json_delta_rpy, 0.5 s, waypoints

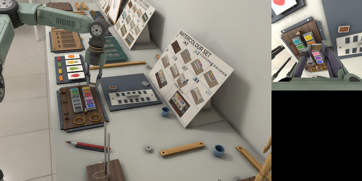R 600 190 81, -14 -5 -99, 93 -36 -11, 29. Base. Camera 460 -692 667, 30 76 -58, 94 -32 7

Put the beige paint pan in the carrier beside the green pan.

{"arm": {"position": {"x": -81.0, "y": -22.1, "z": -19.6}, "rotation": {"roll": -1.4, "pitch": 3.1, "yaw": 19.9}, "grip": 0.20}, "base": {"forward": -0.2, "left": 0.1, "turn_left": 0.0}}
